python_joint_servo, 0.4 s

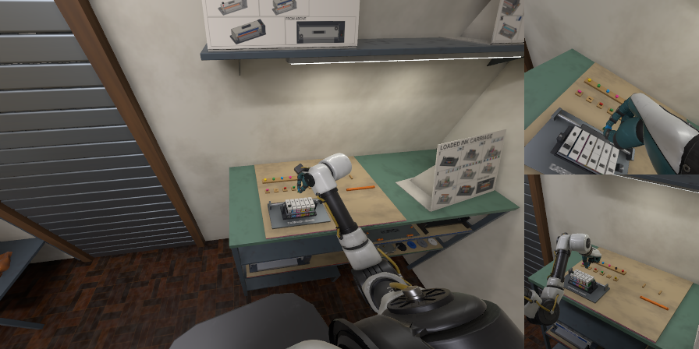R joints 13 29 114 28 -88 25, 482 -327 126, -2 17 -99, 98 -17 -5, 0, tips 15 38 124, 17 55 125, 7 44 66, -10 42 59, -22 41 54. Torso joints 398. Base. Camera 76 -30 665, 69 -22 -69, -31 -95 0
arm.servo_j([0.229, 0.498, 1.990, 0.489, -1.537, 0.431])
arm.gripper.move(0.000)
arm.move_thumb(0.015, 0.038, 0.124)
arm.move_index(0.017, 0.055, 0.125)
arm.move_middle(0.007, 0.044, 0.066)
arm.move_ring(-0.010, 0.042, 0.059)
arm.move_little(-0.022, 0.041, 0.054)
torso.move(0.398)
base.move(0.000, 0.000, 0.000)

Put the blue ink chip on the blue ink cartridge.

arm.servo_j([0.071, 0.537, 2.161, 0.564, -1.522, 0.580])
arm.move_thumb(0.016, 0.045, 0.122)
arm.move_index(0.017, 0.050, 0.123)
arm.move_middle(0.007, 0.045, 0.066)
arm.move_ring(-0.010, 0.041, 0.059)
